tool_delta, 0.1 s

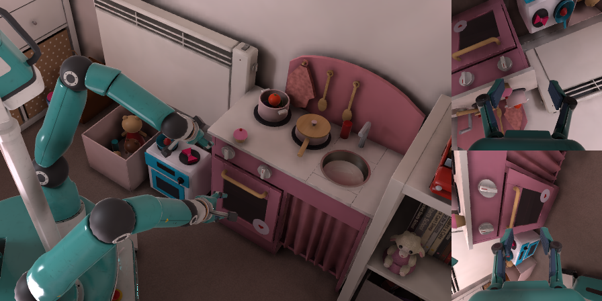R 26 1189 888, 43 66 61, -10 71 -70, 51. L -42 1066 1074, 28 74 62, -64 -34 69, 82. Camera 1625, 2 73 69, 100 -3 0

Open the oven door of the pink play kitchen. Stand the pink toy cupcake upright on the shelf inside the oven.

R499497534515503511497 L484480502500487488498
